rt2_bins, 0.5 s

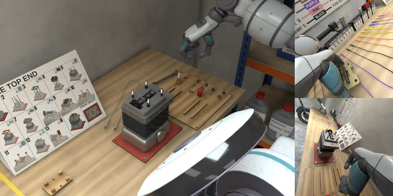R 639 -587 1049, 1 0 -100, 59 81 1, 13, tips 24 34 133, 26 82 135, 9 54 93. L 610 860 847, 1 1 -100, -96 28 0, 113, tips 21 8 153, 30 -124 155, 6 -125 155. Base. Camera -30 322 1786, 55 -53 -65, -70 -71 -1

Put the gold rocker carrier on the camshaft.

0 128 128 128 128 128 128 225 128 128 128 128 128 128 128 128 128 128 128 127 128 128 128 35 128 124 128 128 131 128 128 131 128 128 128 128
